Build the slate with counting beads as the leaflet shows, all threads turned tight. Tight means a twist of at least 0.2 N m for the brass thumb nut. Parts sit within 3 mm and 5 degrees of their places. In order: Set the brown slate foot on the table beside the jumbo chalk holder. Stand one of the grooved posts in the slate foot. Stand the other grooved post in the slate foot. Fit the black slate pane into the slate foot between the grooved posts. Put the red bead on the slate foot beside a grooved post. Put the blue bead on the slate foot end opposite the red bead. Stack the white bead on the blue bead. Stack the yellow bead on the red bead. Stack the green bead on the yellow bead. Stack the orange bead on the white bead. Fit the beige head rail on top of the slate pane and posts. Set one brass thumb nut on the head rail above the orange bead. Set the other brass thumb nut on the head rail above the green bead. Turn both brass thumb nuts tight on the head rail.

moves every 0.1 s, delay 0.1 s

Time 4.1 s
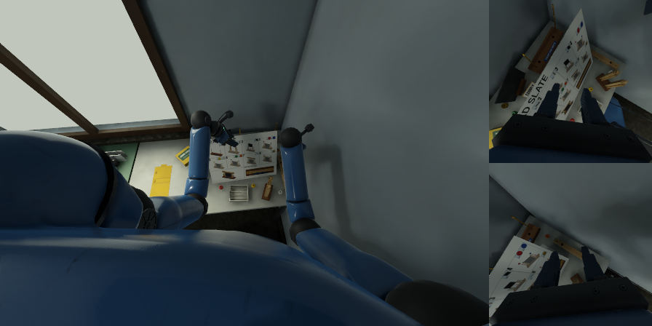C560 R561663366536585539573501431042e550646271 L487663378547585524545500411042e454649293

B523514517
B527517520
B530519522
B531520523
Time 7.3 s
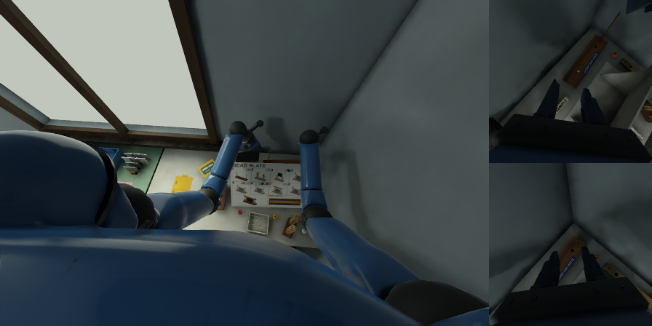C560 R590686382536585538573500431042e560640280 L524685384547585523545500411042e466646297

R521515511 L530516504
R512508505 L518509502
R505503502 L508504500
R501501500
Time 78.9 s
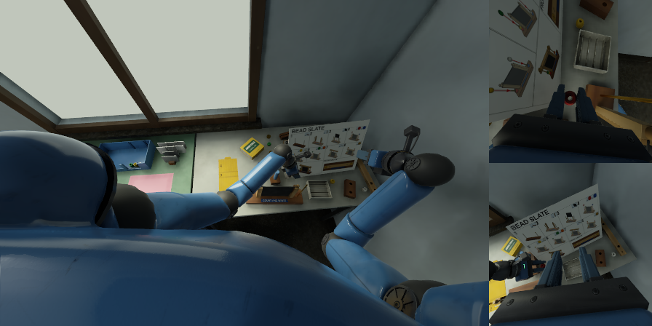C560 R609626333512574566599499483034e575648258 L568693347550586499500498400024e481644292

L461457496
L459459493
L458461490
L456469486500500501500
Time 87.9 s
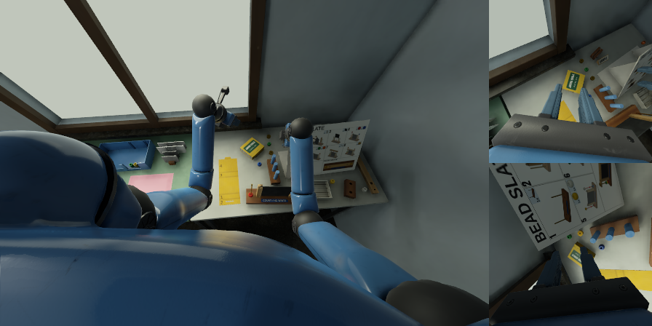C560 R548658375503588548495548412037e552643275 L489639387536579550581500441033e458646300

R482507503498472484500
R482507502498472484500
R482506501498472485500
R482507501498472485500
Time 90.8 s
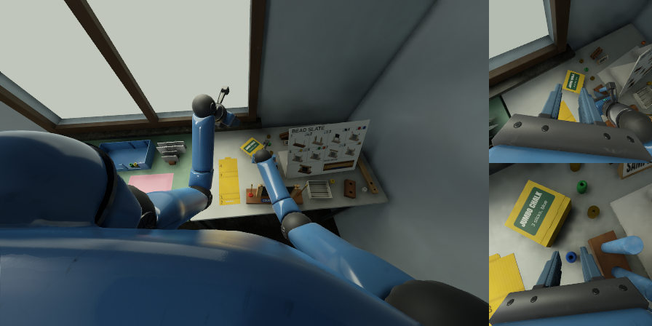C560 R524708376505589545599500488037e543643273 L489639387536579550581500441033e458646300

hold
R500502501
R499504501
R499508502
R499512502
R500514501
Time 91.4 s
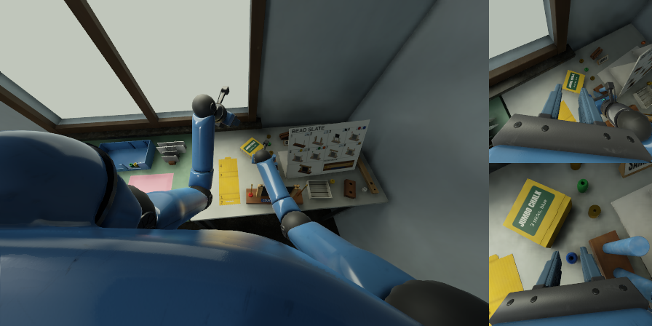C560 R523710376505589545599500488037e542642275 L489639387536579550581500441033e458646300

R500513500
R500510500
R500506500
hold
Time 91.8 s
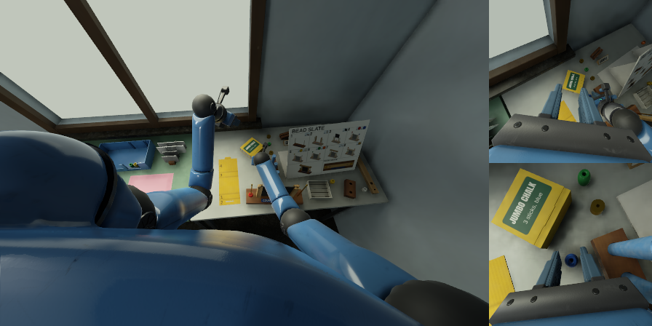C560 R523716377505589545599500488037e542641276 L489639387536579550581500441033e458646300

hold
R500500500500500500484
hold
hold
R500500499
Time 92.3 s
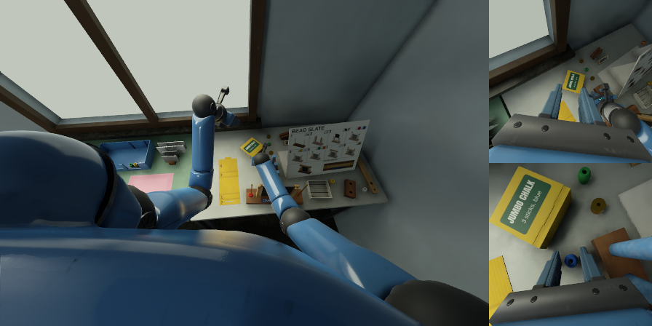C560 R523716377505589545599500488033e542641277 L489639387536579550581500441033e458646300

R500499499
R500495500
R500490500500500500495
R500484500
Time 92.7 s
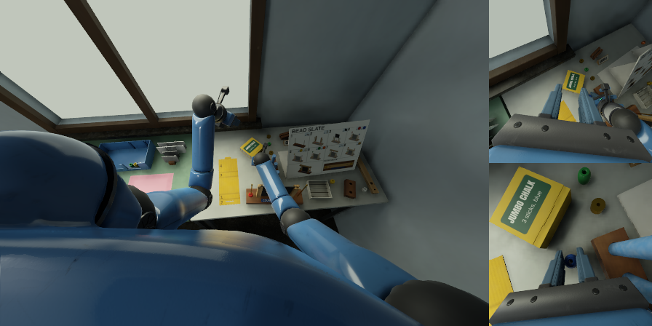C560 R523716377505589545599500488025e542641276 L489639387536579550581500441033e458646300

R500479500
R500481500
R500487499
hold
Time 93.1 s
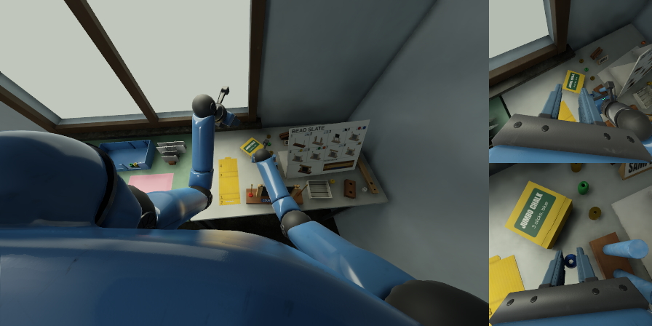C560 R523708377505589545599500488025e543642275 L489639387537579550581500441033e458646300

R500498500
hold
hold
R500499500500503502500
R501498499500508505500
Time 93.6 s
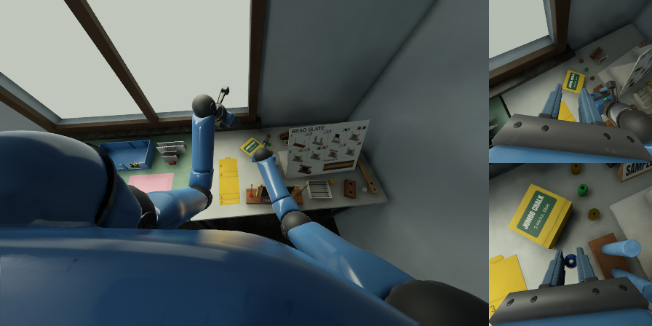C560 R523706377505589545599500488025e543643274 L489639387536579550581500441033e458646300

R501496498499514508500
R502495497499519511500
R502493497499524514500
R502493496499527515500
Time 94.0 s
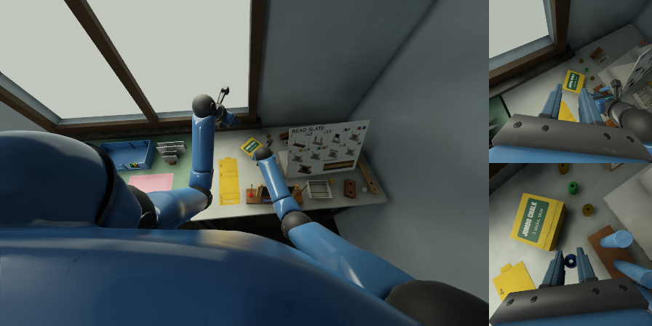C560 R524705376504590544594511469025e543643274 L489639387537579550581500441033e458646300

R501492496499527515500
R501492495498527515500
R501492495498527515500
R501492495498528515500
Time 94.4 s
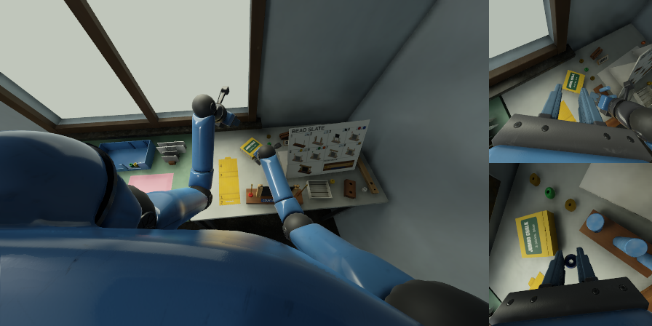C560 R524702374500591541569530434025e544644273 L489639387537579550581500441033e458646300

R501492495498528515500
R501492495497528515500
R501492495497528515500
R500491495497528515500
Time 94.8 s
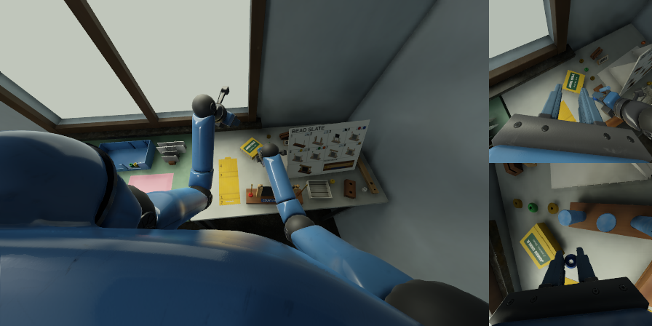C560 R525698372496592538527538412025e546644272 L489639387537579550581500441033e458646300

R500491494496527514500
R501491494496527514500
R501491494496528514500
R500491493495528514500
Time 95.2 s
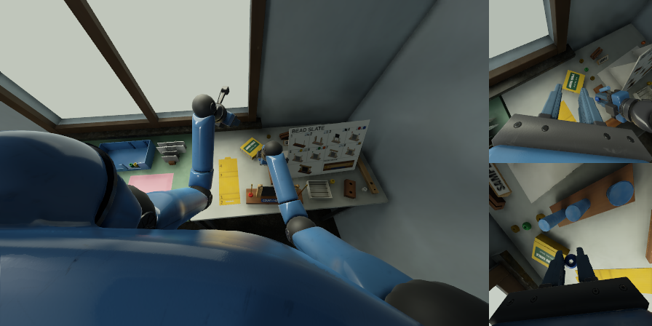C560 R525694370492593536481534408025e547645270 L489639387537579550581500441033e458646300

R500490493495528514500
R500490493495528514500
R500490493494528514500
R500490493494528514500
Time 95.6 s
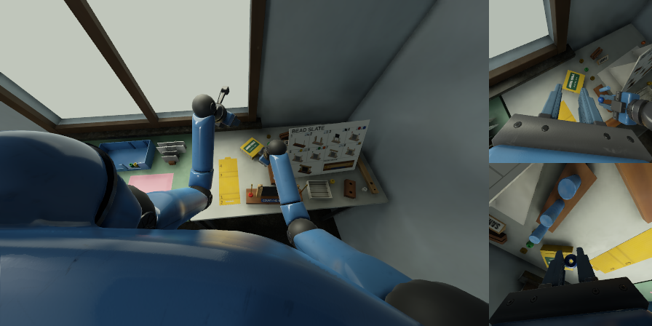C560 R525690367487593534438519424025e548646269 L489639387537579550581500441033e458646300

R500490493493528513500
R500490492493527513500
R500489492493527513500
R499490491492528513500
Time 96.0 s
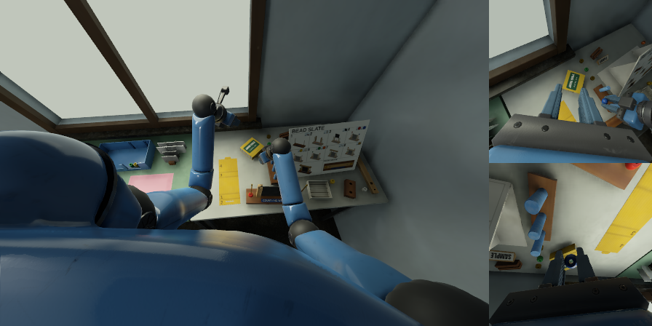C560 R525686364482593532410497456025e549646268 L489639387537579550581500441033e458646300

R500489492492528513500
R500489491492528513500
R500489491491528512500
R500489490491527512500
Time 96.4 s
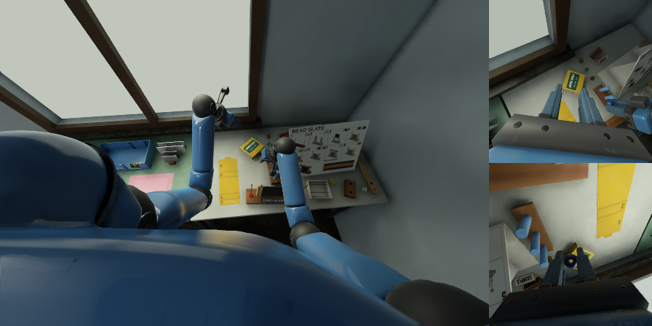C560 R525681360476593529403475499025e550647266 L489639387537579550581500441033e458646300

R500489490490527512500
R499489490490528512500
R500488490490528512500
R500488489489527512500
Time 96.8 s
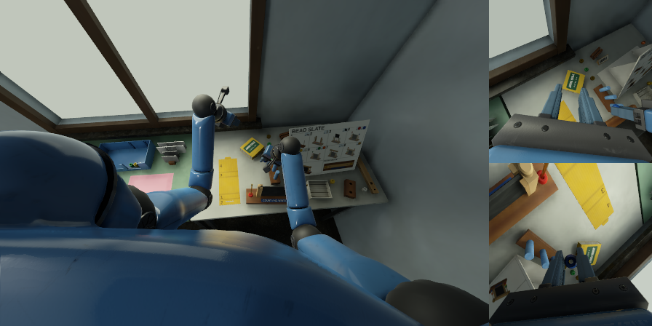C560 R525676355471592527418462542025e551648264 L489639387537579550581500441033e458646300

R500489489489527511500
R500489489488527511500
R500488488488527511500
R500488488488527510500
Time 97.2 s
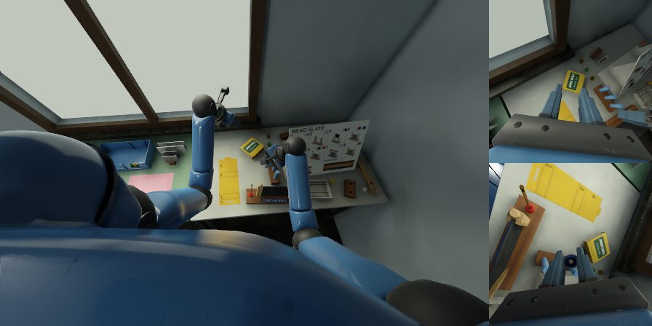C560 R525671351466591525450461577025e552649263 L489639387537579550581500441033e458646300

R500488488487527510500
R500488488486527510500
R501489487486527510500
R501489487487527510500
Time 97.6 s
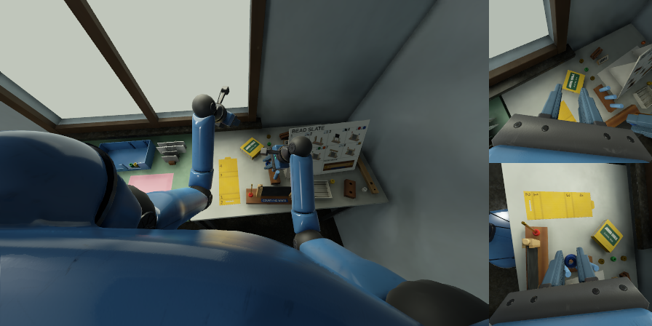C560 R525666345462590522491473596025e553649261 L489639387537579550581500441033e458646300

R501489487487524509500
R501490488488521507500
R500493492491516505500
R500496495494510503500
